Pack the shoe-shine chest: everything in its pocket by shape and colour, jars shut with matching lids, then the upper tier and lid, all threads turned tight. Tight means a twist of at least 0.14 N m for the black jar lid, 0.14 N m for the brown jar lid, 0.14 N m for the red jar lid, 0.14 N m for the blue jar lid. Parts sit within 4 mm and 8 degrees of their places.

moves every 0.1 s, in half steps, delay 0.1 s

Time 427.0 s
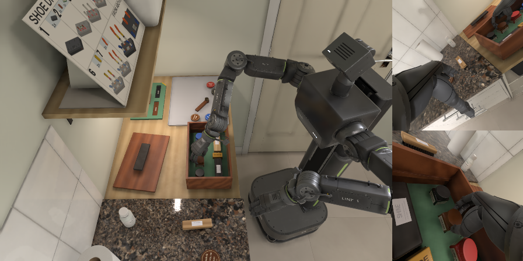C551 R496758421496600497417495444030t506519604i522562605m506562605r491535547l482535543e539685503 L554724349500600500600500503081t513510603i518411604m503410605r489410602l476412586e647664326

R501498504498502507500t499499500i500501500m499501500
R503496503494502510500t500499500i500502500m499502500
Rt500498500i500502500m500503500
R502492501t502492500i499507500m500507500r500500501l500499502
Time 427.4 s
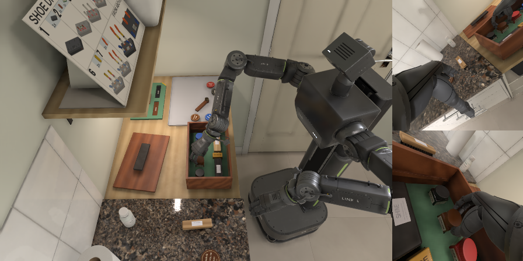C551 R496757422492600495417491445035t505517604i523564605m505564605r491535547l482535543e539686504 L554724349500600500600500503081t513510603i518411604m503410605r489410602l476412586e647664326

R502474501t505490500i498510500m501508500r500499505
R502446501t506493500i498507500m501505500r500500504l501498505
R502412501501500498500i498501500m500501500r500499503l500499503
R501394502503500495500t503500501i499497500m500499500r500500502
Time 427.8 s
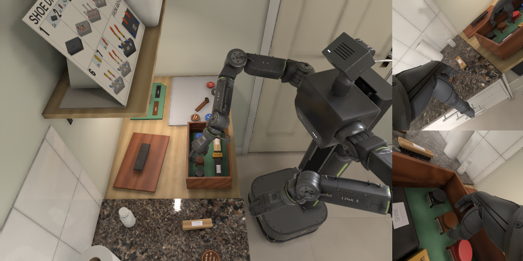C551 R496752421492599494417490445051t510508604i521573605m505571605r491534551l482533546e539684505 L554724349500600500600500503081t513510603i518411604m503410605r489410602l476412586e647664326

R501404502507500488500l500500501
R500428500511498485500r500500502l501500501e510458483
R500460500509498487500t501500500l501500501
Rt501500500r500500502l500500501
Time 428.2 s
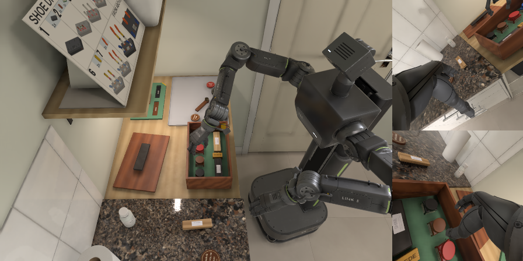C551 R496738422498600498417497444049t512508605i520570605m505570605r491534553l482533548e541676505 L554724349500600500600500503081t513510603i518411604m503410605r489410602l476412586e647664326

R502494501r500500502l500500501
Rl500500501
Rl500500501
hold
B504496500
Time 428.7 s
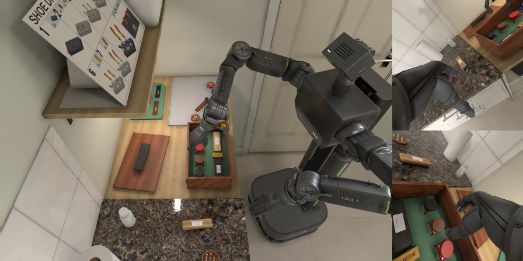C551 R496736421500600500417500444049t512508605i520570605m505570605r491534555l482533549e542674504 L554724349500600500600500503081t513510603i518411604m503410605r489410602l476412586e647664326

Rl501500501 B514488500
B527478501
B536469501
B541464501
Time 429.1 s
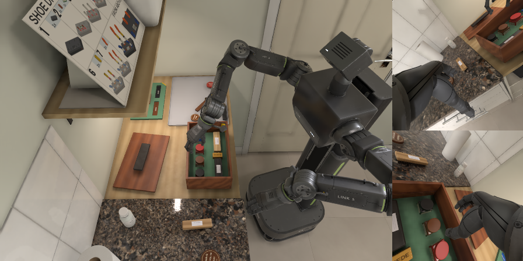C551 R491736423499600500417499444049t513508605i520570605m505570605r491534555l482533550e535675507 L549723351500600500600500503081t513510603i518411604m503410605r489410602l476412586e640663329

B541465500
B536470501
B526478501
B514488501
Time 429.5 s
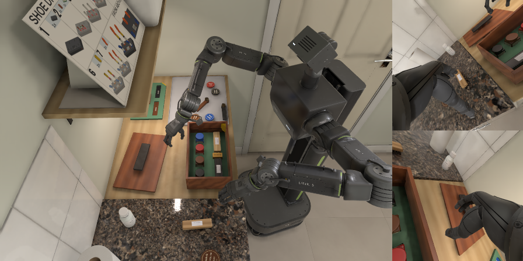C551 R468737434500600500417500444049t513508605i520570605m505570605r491534555l482533550e515674515 L526724361501600499600499504081t513510603i518411604m503410605r489410602l476412586e621664338

hold
hold
hold
hold
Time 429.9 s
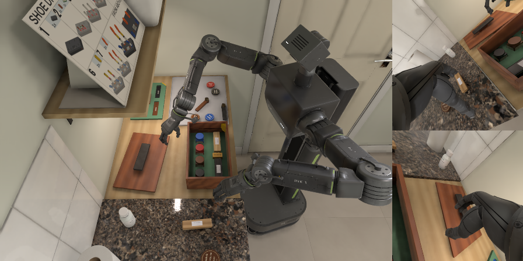C551 R465736435500600500417500444049t513508605i520570605m505570605r491534555l482533550e511674517 L524723363500600500600500504081t513510603i518411604m503410605r489410602l476412586e617664340

hold
hold
hold
hold
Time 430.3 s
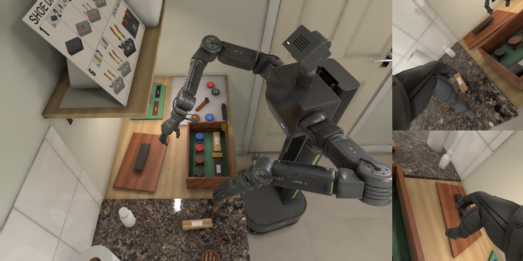C551 R464737435500600500417500444049t513508605i520570605m505570605r491534555l482533550e511674517 L523724362501600500600499504081t513510603i518411604m503410605r489410602l476412586e617664340

hold
hold
hold
R498478509
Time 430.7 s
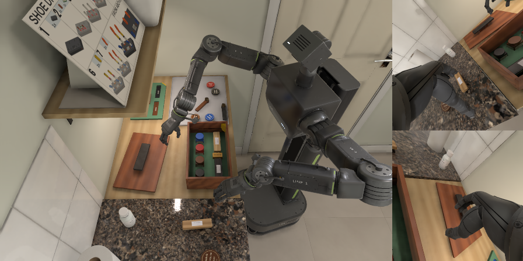C551 R465736434500600500417500444049t513508605i520570605m505570605r491534555l482533550e510674517 L524724362500600500600500504081t513510603i518411604m503410605r489410602l476412586e617664340

R495460520500504500500
R482460552500508500500
R466476585500514500500t500502500i500497500m500497500
R452500616500520500500t500508500i500492500m500491500e513506573
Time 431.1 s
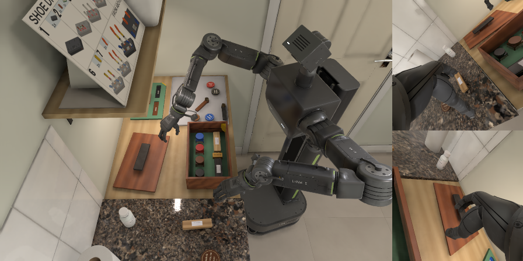C551 R464732437500600500416500445049t513508605i520570605m505570605r491534555l482533550e511673520 L523724362500600500600500504081t513510603i518411604m503410605r489410602l476412586e617664340

R444520634500524500500t500511500i500488500m500488500e514516579
R442530641500526500500t500511500i500489500m500489500e516520578
R441534646500526500500t500504500i500495500m500495500e517526574
R441534646500526500500t500504500i500497500m500497500e518528568
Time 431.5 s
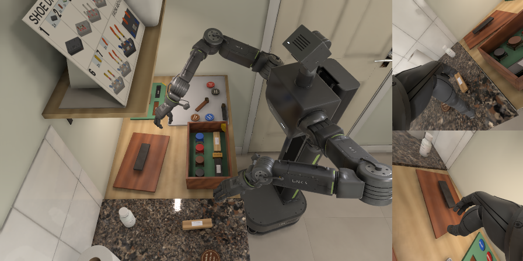C551 R455734458500600500410500456029t513518605i520559605m505559606r491534555l482533550e514675533 L523724362500600500600500504081t513510603i518411604m503410605r489410602l476412586e617664340

R440536644500524500500t500503499i500498499m500498499e518530561
R440536644500524500500t501513497i499493499m500493498r500500498l500500498e518528553
R440536644502524501500t500503500i500499500m500498500r500499500l500499500
R441536646502526501500t501510498i499496500m500495499r500500499l500500499
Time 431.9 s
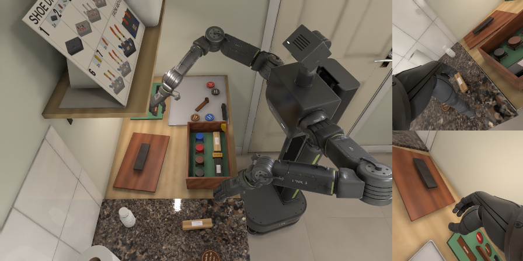C551 R445740482500600499405500469019t513523604i520555605m505555605r491534555l482533550e517679544 L523724362500600500600500504081t513510603i518411604m503410605r489410602l476412586e617664340

R440534644502526501500t499495501i501503501m500503501r500500501l500500501
R442534643500526500500
R442534643500526500500e501532512
R442536641501526502500e494532502
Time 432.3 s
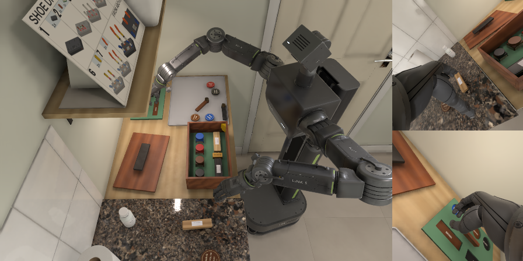C551 R434746506500600500401500484017t513525604i520555605m505554605r492534555l482533550e519685550 L523724363500600500600500504081t513510603i518411604m503410605r489410602l476412586e617664340

R444538634501524502500e492532492
R455540607501520502500e486536485
R470540574502514501500
R485530539
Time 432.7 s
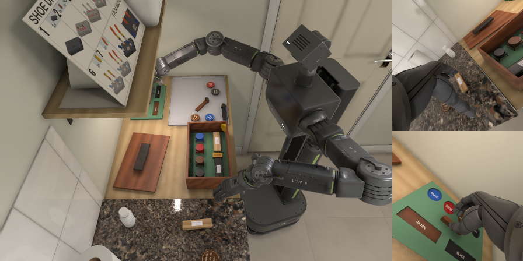C551 R425753528501600499400501497021t512522604i520556606m505556605r492534555l482533550e518691550 L523724363500600500600500504081t513510603i518411604m503410605r489410602l476412586e617664340

hold
hold
hold
hold
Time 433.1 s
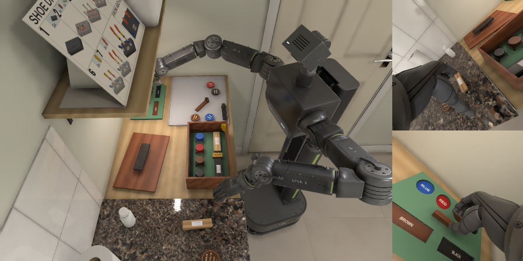C551 R423757533500600500400500501021t512522604i520556606m505556605r492534555l482533550e517693549 L523724363500600500600500504081t513510603i518411604m503410605r489410602l476412586e617664340

hold
R501498498
R501498496
hold
R503498497
hold
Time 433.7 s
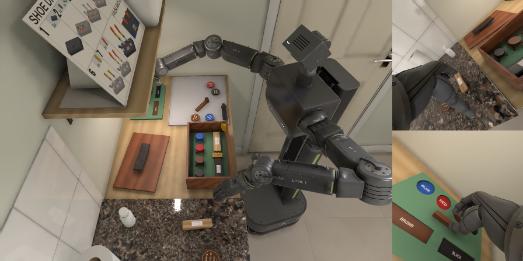C551 R423757533500600500400500500021t512522604i520556606m505556605r492534555l482533550e517694549 L523724363500600500600500504081t513510603i518411604m503410605r489410602l476412586e617664340

hold
hold
R504514499
R506530500
R506542500
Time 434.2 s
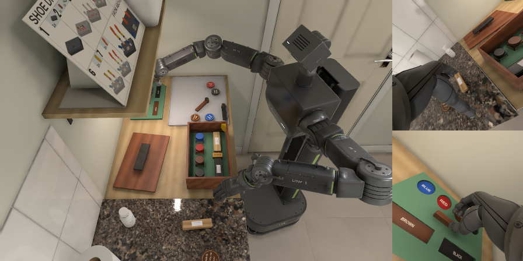C551 R423758533500600500400500500021t512522604i520556606m505556605r492534555l482533550e517694549 L523724363500600500600500504081t513510603i518411604m503410605r489410602l476412586e617664340

R504542501t500503500i500496500m500497500
R502530499t500505500i500494500m500495500
R502516499i500494500m500495500
Rt500504500i500493499m500495500
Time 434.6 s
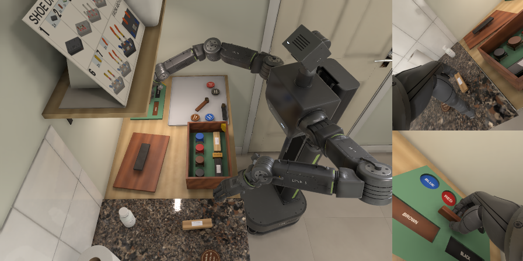C551 R423764533500600500400500500014t512525604i520552606m505553605r492534555l482533550e517697548 L523724363500600500600500504081t513510603i518411604m503410605r489410602l476412586e617664340

Rt500504500i500493499m500495500
Rt500499500i499499500m500495500
Rt500501500i499498500m500499500
Rt501508497i498496498m500498498r500500499l500500499
Rt502516495i499493497m500495497r500500497l500500498
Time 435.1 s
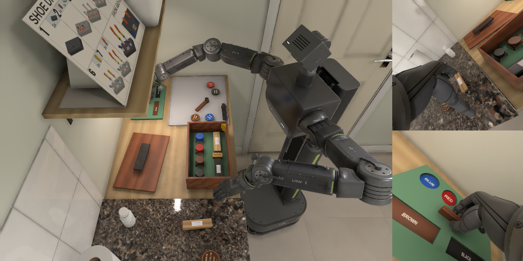C551 R423765533500600500400500500009t512526605i520548606m505548606r492534555l482533550e516697548 L523724363500600500600500504081t513510603i518411604m503410605r489410602l476412586e617664340

Rt502520493i498491496m499493496l501500498
Rt502518494l501500498
Rm499492497r500500498l501501498
R502496499r500500498
R502480501r500500498l500500498
R504458501
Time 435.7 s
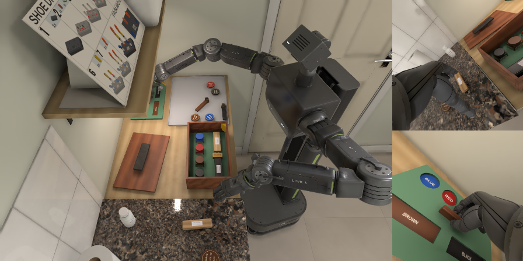C551 R423765533500600500400500500007t512528604i520548605m505548605r492534552l483534547e517697548 L523724363500600500600500504081t513510603i518411604m503410605r489410602l476412586e617664340

R504424501m500492496r500500498l500500498
R504394499e506454509
R503376497e510446506
R504372499t502517494r500501498l500501498
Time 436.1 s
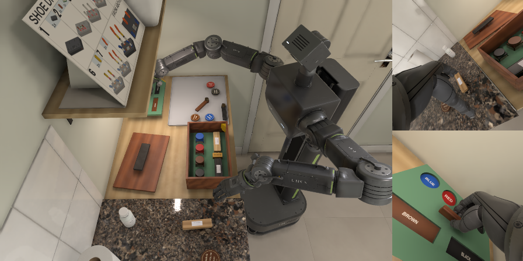C551 R423755533500600500400500501007t512528604i520548605m505548605r492534550l482534545e518693550 L523724363500600500600500504081t513510603i518411604m503410605r489410602l476412586e617664340

R504390499
R504414499
R504446499
hold
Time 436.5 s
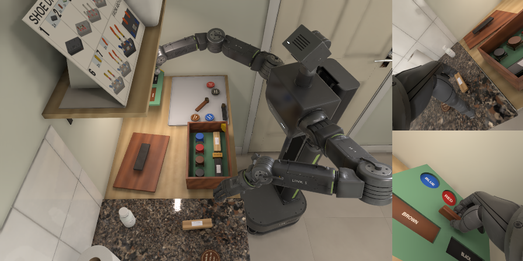C551 R423737533500600500400500501007t512528604i520548605m505548605r492535548l482535543e520686551 L523724363500600500600500504081t513510603i518411604m503410605r489410602l476412586e617664340

R502488499t501517494r500501499l500501500
hold
hold
hold
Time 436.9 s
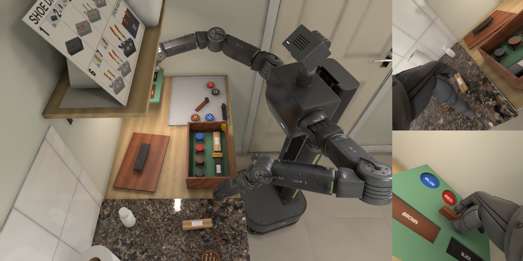C551 R423734533500600500400500500007t512528604i520548605m505548605r492535547l482535543e520684551 L523724363500600500600500504081t513510603i518411604m503410605r489410602l476412586e617664340

hold
hold
R504496501
hold
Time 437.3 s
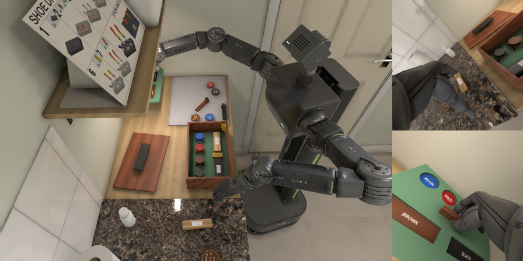C551 R423734533500600500400500500007t512528604i520548605m505548605r492535547l482535543e520685551 L523724363500600500600500504081t513510603i518411604m503410605r489410602l476412586e617664340

hold
B498503498
B491511494
R506496498 B482522487
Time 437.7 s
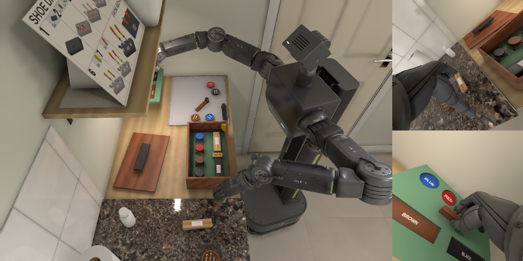C551 R423734533500600500400500501007t512528604i520548605m505548605r492535547l482535543e520685551 L523724363500600500600500504081t513510603i518411604m503410605r489410602l476412586e617664340

R513490495 B473532481
B467541477
B463546474
B463547473
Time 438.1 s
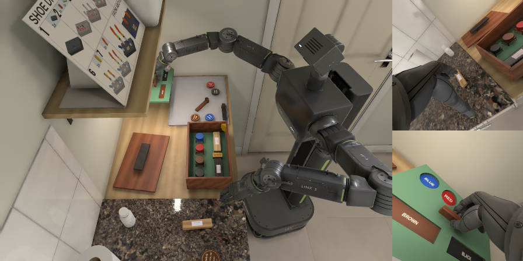C551 R441734534500600500400500506007t512528604i520548605m505548605r492535547l482535543e539684547 L532723359500600499600500498081t513510603i518411604m503410605r489410602l476412586e625664330

B464545474
B469540477
B475531482
B483520488
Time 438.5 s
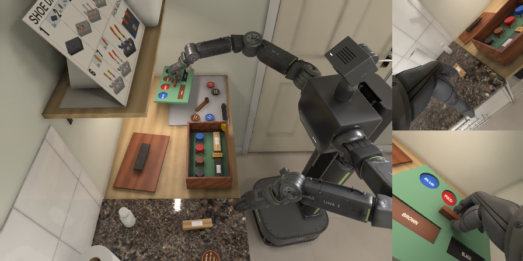C551 R467733532500600500401500513007t512528604i520548605m505548605r492535547l482535543e564685538 L544724350500600500600500491081t513510603i518411604m503410605r489410602l476412586e633663316

B492509494
Ri499492497m500492495r499501500
hold
hold
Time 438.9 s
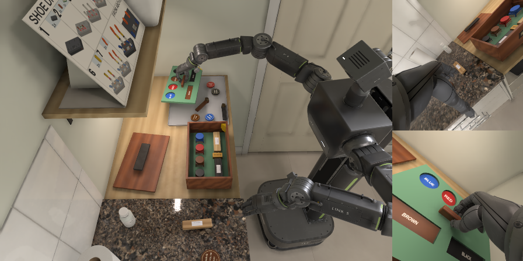C551 R474733531500600500401500516007t512528604i520548605m505548605r492536547l482535543e572685535 L547724348500600500599500489081t513510603i518411604m503410605r489410602l476412586e636663312

hold
hold
hold
hold
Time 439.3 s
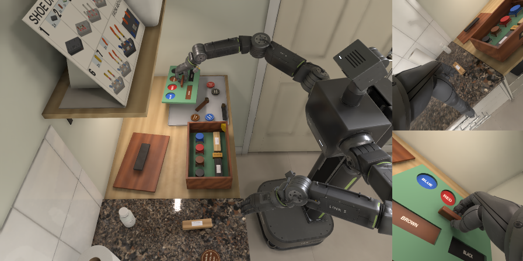C551 R474734532500600500401500516007t512528604i520548605m506549605r491536547l481536543e572684535 L547724349500600500599500489081t513510603i518411604m503410605r489410602l476412586e636664312

hold
hold
hold
hold
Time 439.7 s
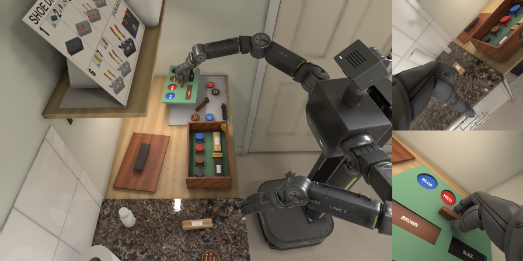C551 R474734532500600500401500516007t512528604i520548605m506549605r491536547l481536543e572685535 L547724349500600500599500489081t513510603i518411604m503410605r489410602l476412586e636664312

R510478483
R517462463499498498500
R531458422497496497500
R544466383497494497500
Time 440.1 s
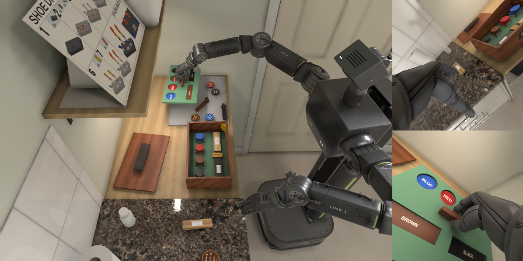C551 R475732530500600500401500515007t512528604i520548605m506549605r491536547l481536543e573683536 L547724349500600500599500489081t513510603i518411604m503410605r489410602l476412586e636664312

R556478357497492495500e507468496
R561486344497492495500e499470488
R564490339496492493500e492468477
R564492339494492493500e484470469
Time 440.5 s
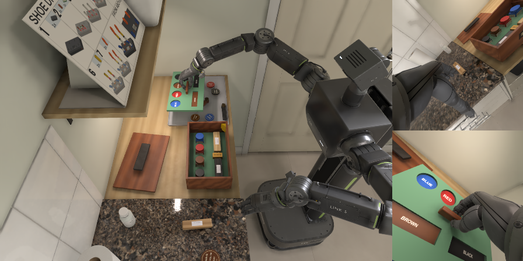C551 R482727509503600499401503512007t512528604i520548605m506549605r491536547l481536543e574678536 L547724348500600500599500489081t513510603i518411604m503410605r489410602l476412586e636664312

R564492339494492493500t503517494i499493498m498491496e477470458
R564492339494492493500e472470449
R564492339494492493500e468472440
R564492339495490495500e466472432
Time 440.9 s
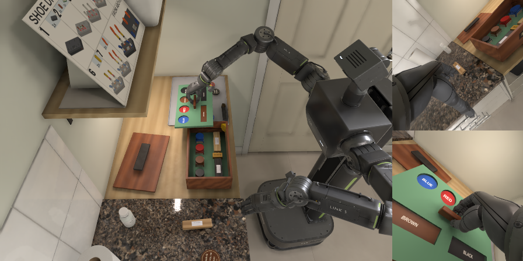C551 R492727482506600496400506507007t512529604i521548606m505549605r491536547l481536543e572673530 L547724348500600500599500489081t513510603i518411604m503410605r489410602l476412586e636664312

R564494339495490495500e463474423
R562494341494492493500e463476414
R562494341494492493500e463478406
R560494348494492493500e467482403
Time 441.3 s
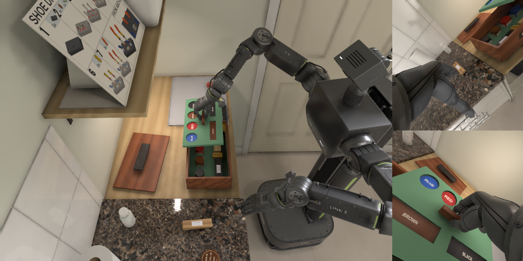C551 R502726455509599494400509502007t512529604i521548606m504548605r491536547l481536543e566668518 L547724348500600500599500489081t513510603i518411604m503410605r489410602l476412586e636664312

R553500369e473488412
R542510398495494497500e480498429
R526524440
R514534474498498499500i498491497m501492496
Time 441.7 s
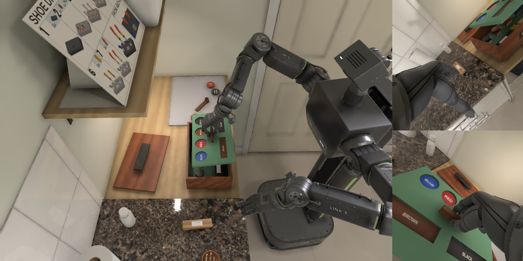C551 R511726431512599492401512498007t512529604i521548606m504548605r491536547l481536543e561666504 L547724348500600500599500489081t513510603i518411604m503410605r489410602l476412586e636664312

R505528495
R503516503
R503504503
hold
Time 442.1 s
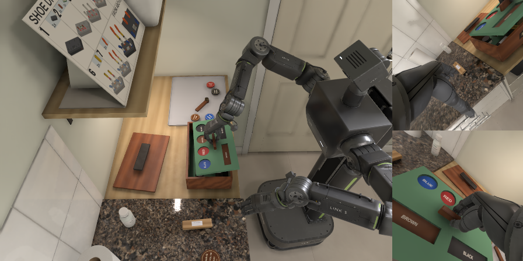C551 R512731428513599492401513497007t512529604i521548606m506549605r491536547l481536543e560668501 L547724348500600500599500489081t513510603i518411604m503410605r489410602l476412586e636664312

hold
hold
hold
hold
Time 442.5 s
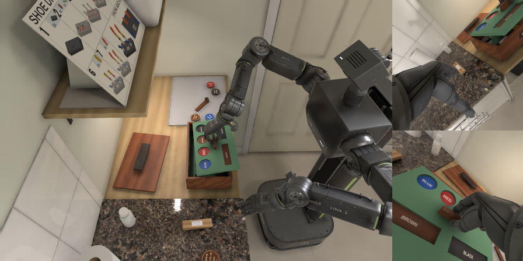C551 R512731427513599492401513497007t512529604i521548606m506549605r491536547l481536543e560668501 L547724348500600500599500489081t513510603i518411604m503410605r489410602l476412586e636664312

R500496506
hold
hold
hold
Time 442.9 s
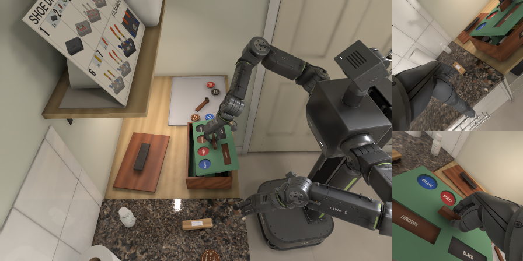C551 R512731428513599492401513497007t512529604i521548606m506549605r491536547l481536543e560668501 L547724348500600500599500489081t513510603i518411604m503410605r489410602l476412586e636664312

R503498503
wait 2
R501498502499500502500
R501498502497498503500
R501498502497498503500
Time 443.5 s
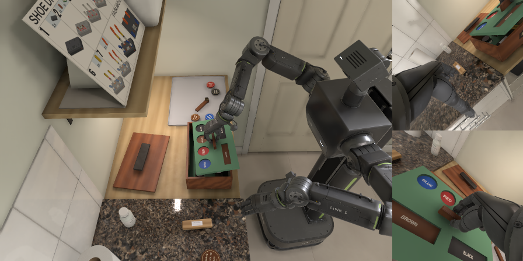C551 R512731428513599491401512497007t512529604i521548606m506549605r491536547l481536543e560668501 L547724348500600500599500489081t513510603i518411604m503410605r489410602l476412586e636664312

R501500502497498503500
R501510502
R501520502
R495526503
